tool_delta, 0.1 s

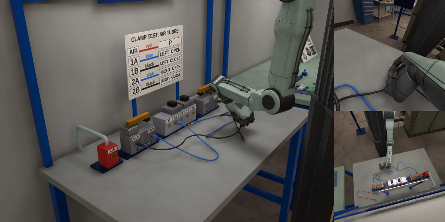R 365 659 1415, 10 92 37, 82 13 -55, 0, tips 23 45 128, 27 63 129, 8 52 80, -13 49 72. Base. Camera 689, -1 38 92, 100 2 0

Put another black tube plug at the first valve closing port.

R495479471510504496501t502512494i501489494m500500497r500501497 B500500500
